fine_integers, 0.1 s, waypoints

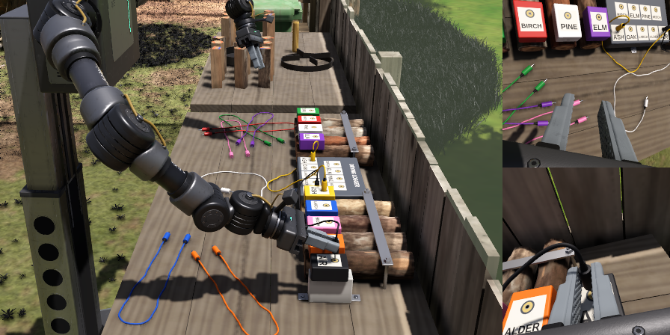R 685 -472 992, 93 4 -36, 4 -100 0, 13. L 476 403 1146, 34 -41 -85, -32 -90 31, 27. Base. Camera 590 -1634 1701, -6 91 -42, 100 7 0
68488,-47158,99159,-25689,-443,-17676,1255,47570,40278,114617,26811,-3614,5683,2731,0,0,0

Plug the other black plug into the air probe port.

68502,-47156,98743,-25712,-349,-17636,0,47549,40293,114586,26809,-3615,5681,2731,6,0,-2
